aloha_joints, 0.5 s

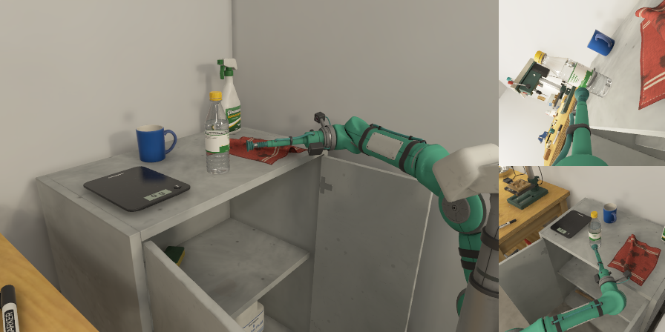R joints -16 7 9 76 -64 -95 -8, 509 441 493, -10 99 -5, 58 2 -81, 40. Torso joints 30. Camera -422 500 790, 93 -7 -35, -7 -100 0
[-0.277, 0.114, 0.154, 1.326, -1.111, -1.664, -0.135, 1.00, 0.030]

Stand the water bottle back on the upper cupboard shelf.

[-0.265, 0.135, 0.154, 1.308, -1.104, -1.644, -0.127, 1.00, 0.030]
